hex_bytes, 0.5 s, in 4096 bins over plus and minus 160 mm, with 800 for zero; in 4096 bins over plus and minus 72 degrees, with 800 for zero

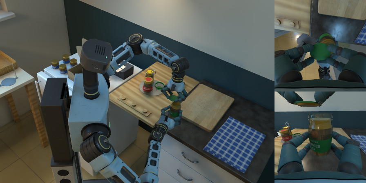R 254 996 1027, 51 0 86, 86 0 -51, 49, tips 19 -32 130, 19 34 131, -19 34 131, -19 -32 131. L 239 923 1049, -1 100 0, 86 1 -52, 28, tips 19 22 109, 19 -22 109, -19 -22 109, -19 22 109. Base. Camera 1158, 3 64 77, 100 -5 0

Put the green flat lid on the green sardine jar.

8017FE7FE800800800B168008008008008008008008008008008008007E8860886800800800E2E800800800800800800800800800800800800800800800
